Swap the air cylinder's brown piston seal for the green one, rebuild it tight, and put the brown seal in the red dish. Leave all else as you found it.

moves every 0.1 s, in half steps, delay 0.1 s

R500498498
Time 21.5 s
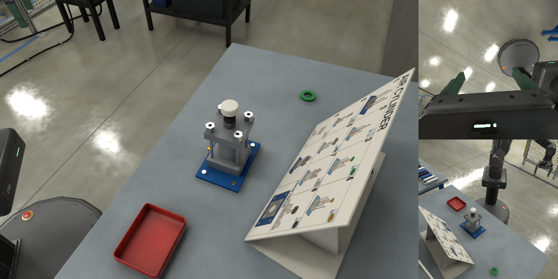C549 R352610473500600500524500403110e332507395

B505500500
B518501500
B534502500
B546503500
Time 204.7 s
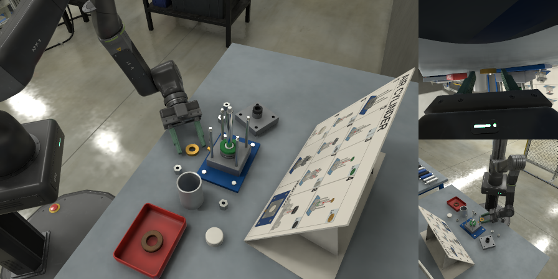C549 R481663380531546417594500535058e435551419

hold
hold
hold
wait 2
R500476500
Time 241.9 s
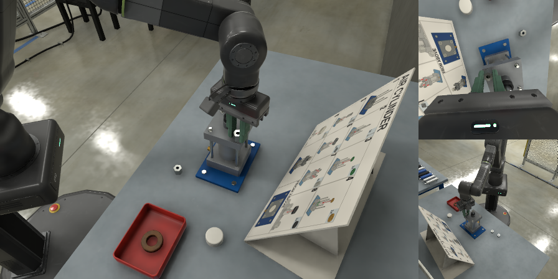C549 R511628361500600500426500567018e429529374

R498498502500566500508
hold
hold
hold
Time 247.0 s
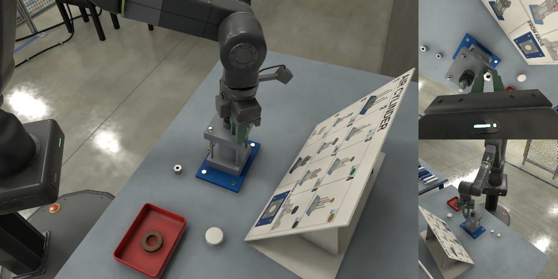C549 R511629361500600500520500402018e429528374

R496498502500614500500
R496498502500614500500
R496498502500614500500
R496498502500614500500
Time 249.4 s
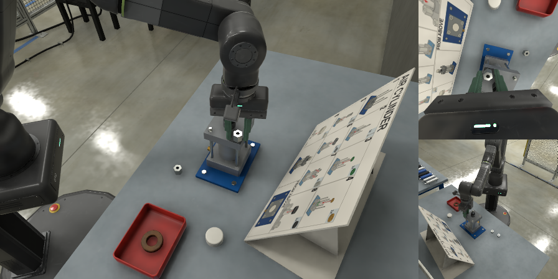C549 R511629361500600500400500501026e429529375

R498498500500386500500
R498498500500386500500
R498498500500386500500
R498498500500386500500
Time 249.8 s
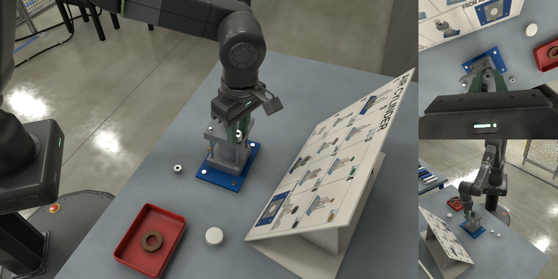C549 R511629361500600500435500424026e429528375

R498498500500386500500
R498498500500388500500
R498500502500388500500
R498500502500386500500
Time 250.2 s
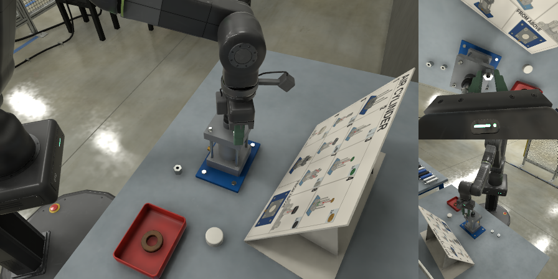C549 R511629361500600500516500401026e429528374

R498498500500386500500
R498498500500386500500
R498498500500386500500
R498498500498386500500
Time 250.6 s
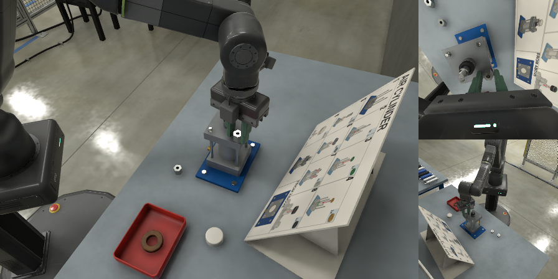C549 R511629361500600501586500449026e429529374

R498498500500386498500
R496498502500386500500
R496498500500386500500
R498498500500386500500
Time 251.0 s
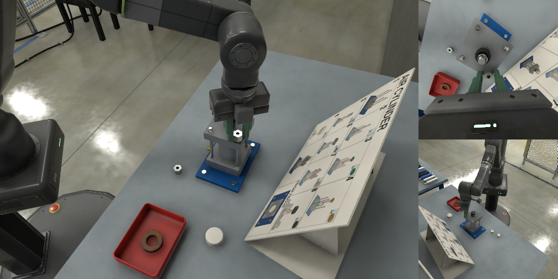C549 R511629361500600500594500533026e429529375

R498498500500394500474
R498498500500434498500
hold
R498498500500498500500
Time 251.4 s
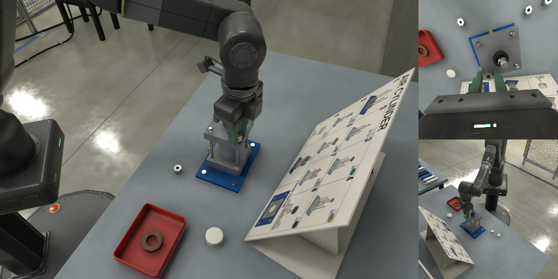C549 R511629361500600500557500582019e429529375

hold
R498498500500500500500
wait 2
R498498500500548500500
R498500500500598500500
R498500500500614500500
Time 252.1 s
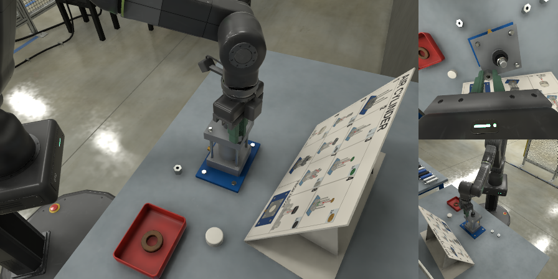C549 R511629361500600500569500573018e429529375

R498500500500614500500
R498498500500614500500
R498500500500614500500
R498500500500614500500
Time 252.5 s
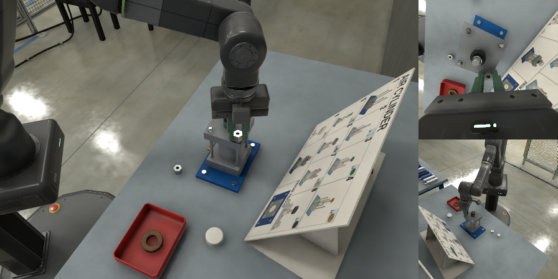C549 R511629361500600500600500494018e429529375

R496500500500614500500
R496500500500614500500
R496500500500614500500
R496500500500614500500
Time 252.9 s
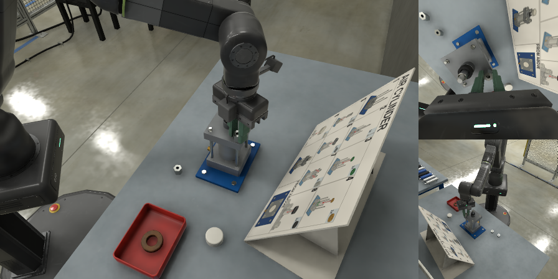C549 R511629361500600500560500420018e429529375

R496500500500614500500
R496500500500614500500
R496500500500614500500
R496500502500614500500
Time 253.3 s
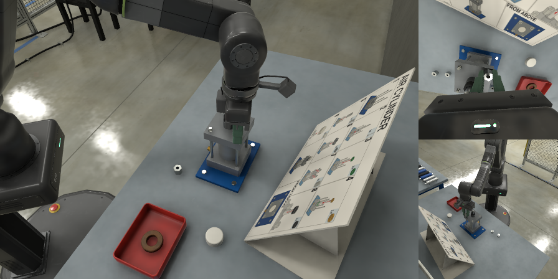C549 R511629361500600500477500403018e429529374

R496500502500614500500
R496500502500614500500
R496500502500614500500
R496500502500614500500
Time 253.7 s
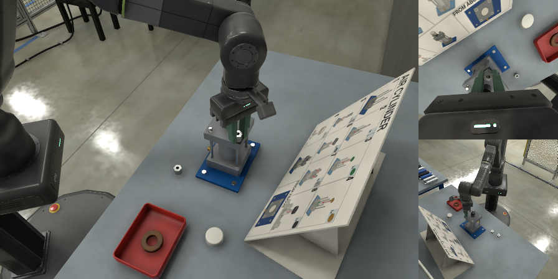C549 R511629361500600500411500455018e429529374

R496500502500614500500
R496500502500612500500
R498500502500612500500
R498500502500614500500
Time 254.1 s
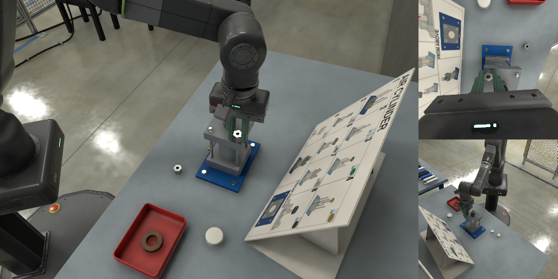C549 R511629361500600500408500539018e429529374

R498500502500606500514
R498498502500566500508
R498498502500524500500
hold
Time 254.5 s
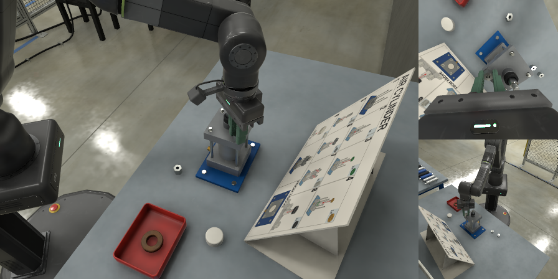C549 R511629361500600500456500590028e429529375

hold
hold
R498498500500490500500
R498500500500450500500
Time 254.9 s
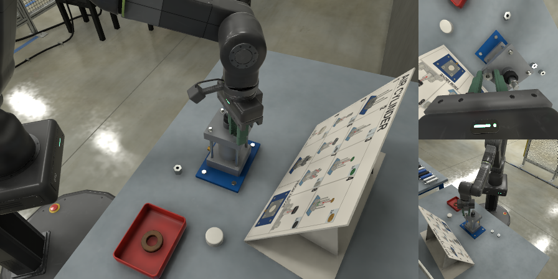C549 R511629361500600500458500591026e429529375

R498500500500410500500
R498498500500390500500
R498498500500386500500
R498498500500386500500
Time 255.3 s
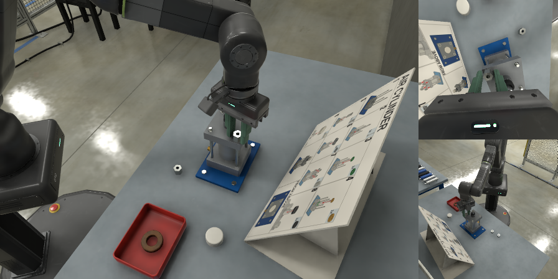C549 R511629361500600500415500553026e429529375

R498498500500386500500
R498498500500386500500
R498498500500386500500
R498498500500386500500
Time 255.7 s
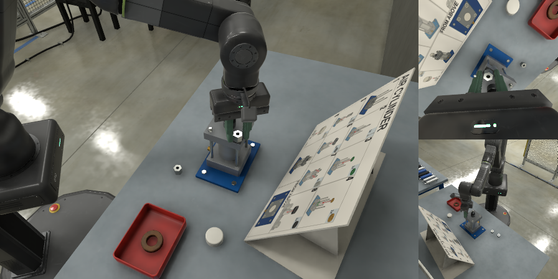C549 R511629361500600500405500469026e429529375

R498498502500386500500
R496498502500386500500
R496498500500386500500
R498498500500386500500
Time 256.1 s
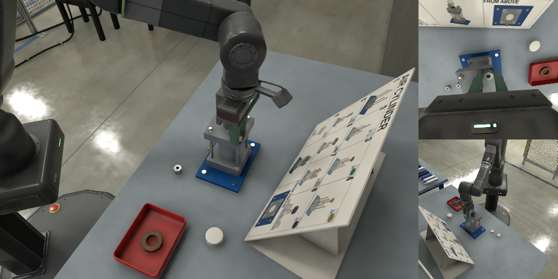C549 R511629361500600500463500407026e429529375

R498500500500386500500
R498500500500386500500
R498498500500388500500
R498498500500388500500
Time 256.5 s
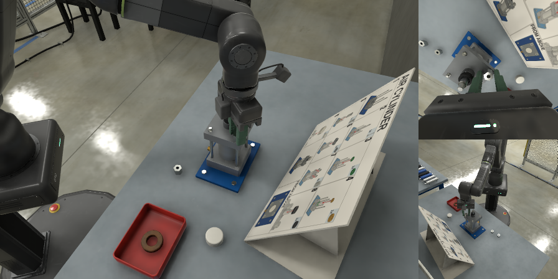C549 R511629361500600500548500412026e429529375

R498498500500386500500
R498498500500386500500
R498498500500386500500
R498498500500386498500
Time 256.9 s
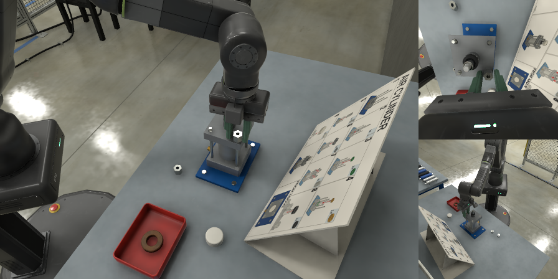C549 R511629361500600500598500479026e429529374

R498498500500386498500
R498498502500386500500
R498500502500394500474
R498500500500434500500
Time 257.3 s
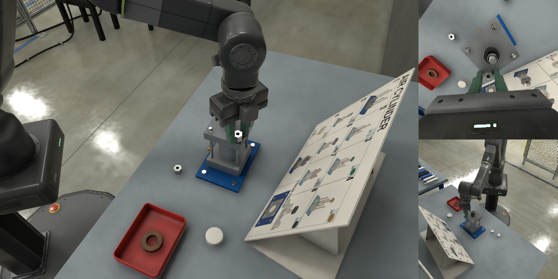C549 R511629361500600500579500562026e429529375

hold
hold
R498498500500500498500
hold
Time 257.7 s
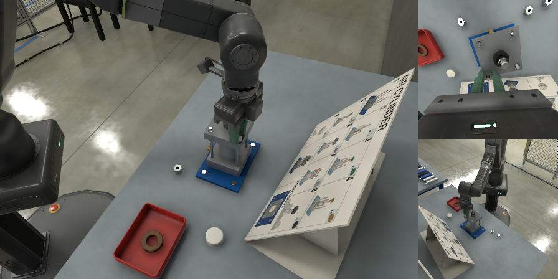C549 R511629361500600500558500582018e429529374

R498498500500508500500
R498498500500548500500
R498498500500592500500
R498498500500612500500
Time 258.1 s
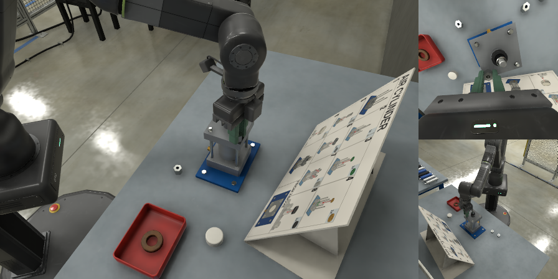C549 R511629361500600500570500572018e429529375

R498498500500616500500
R498498500500616500500
R498498500500616500500
R498498500500616500500
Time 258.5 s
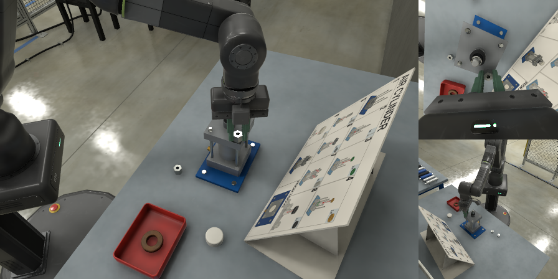C549 R511629361500600500600500493018e429529375

R496498500500614500500
R496498500500614500500
R496498500500616500500
R496498500500616500500
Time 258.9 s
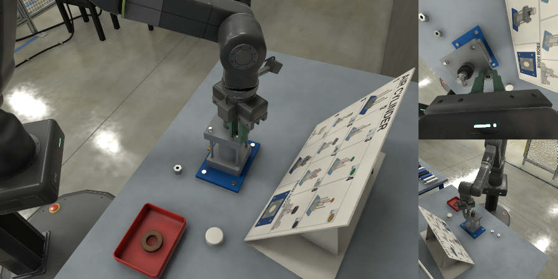C549 R511629361500600500558500419018e429529375

R496498500500616500500
R496498500500616500500
R496498500500616500500
R496498502500616500500
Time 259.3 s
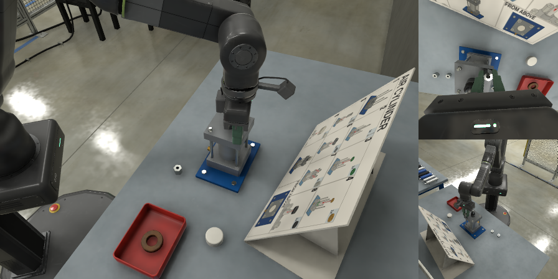C549 R511629361500600500473500404018e429529375

R496498502500614500500
R496498502500614500500
R496498502500608500500
R496498502500568500500
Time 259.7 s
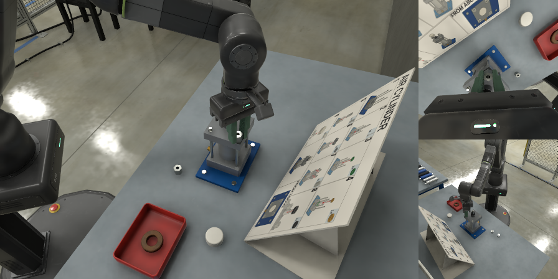C549 R511629361500600500409500459018e429529375

hold
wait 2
R496498502500500500515
R496498502500500500513
hold
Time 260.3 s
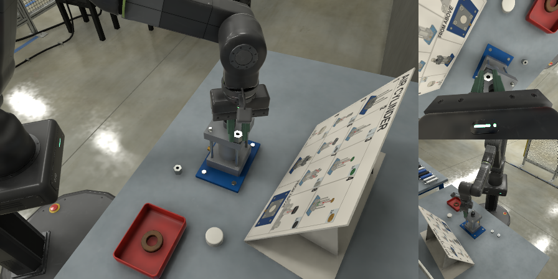C549 R511629361500600500401500488018e429529375

hold
hold
hold
R500486500
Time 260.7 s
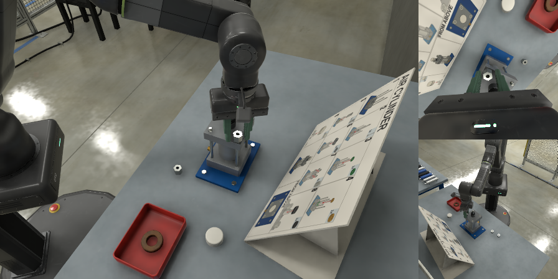C549 R511629361500600500401500488031e429529375

R498466500
R501450508500494500500
R508444524500484500500
R515446545500472500505
